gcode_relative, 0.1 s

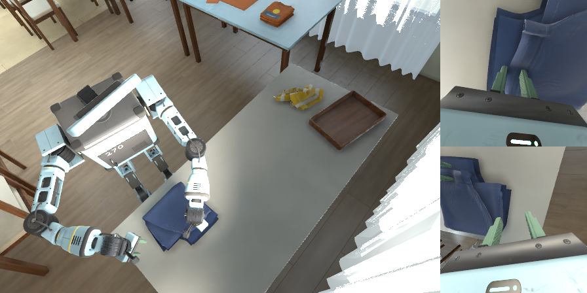R 554 -171 154, -3 25 -97, 48 -85 -23, 49. L 576 103 47, -17 -5 -99, -96 -21 17, 28. Base. Camera 1052 105 1404, -49 21 -84, 55 83 -11

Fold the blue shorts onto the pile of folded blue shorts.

T2 G91 G1 X-0.6 Y0.3 Z-0.8 A0.0 B0.0 C0.0 S24.7
